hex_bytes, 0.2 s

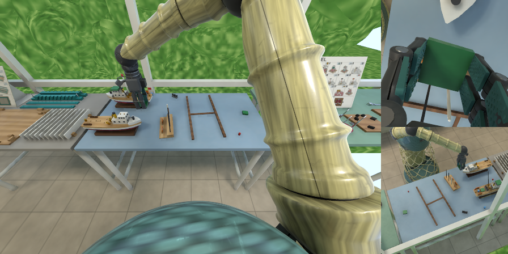R -264 394 582, 1 100 0, -7 1 100, 52. Base. Camera 1407, 0 71 71, 100 0 0

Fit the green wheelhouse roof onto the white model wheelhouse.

A657FE8418067FA84FA11800800800
